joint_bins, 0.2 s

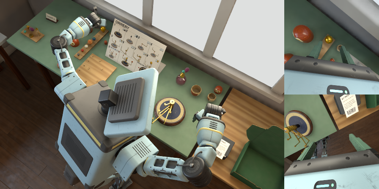R joints -2 133 31 106 127 -79 33, 447 -339 302, -1 0 -100, 0 -100 0, 110. L joints 118 79 -101 71 -109 55 41, 539 723 149, 45 37 -82, 65 -76 1, 58. Torso joints 435. Base. Camera -150 -503 1635, 32 35 -88, 76 -65 2

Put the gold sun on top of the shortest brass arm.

128 128 128 128 128 128 128 255 123 114 117 100 134 106 127 136 128 128 128 128
